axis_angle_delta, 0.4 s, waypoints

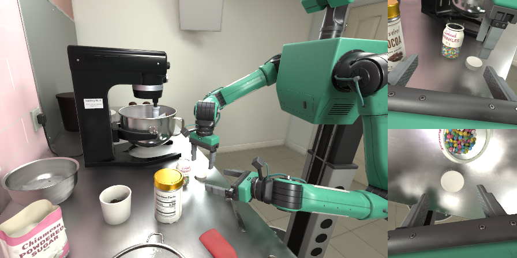R 534 84 75, 0 -1 -100, 66 -75 0, 78. L 501 219 83, 71 -68 -21, -69 -72 0, 110. Camera 673 760 454, -14 -93 -33, -99 12 5

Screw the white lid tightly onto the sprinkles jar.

right position: 0.0 -0.1 -6.0; rotation: 0.18 -0.96 -0.23 0.1
left position: 0.0 0.0 0.0; rotation: -0.08 0.06 -0.99 0.1
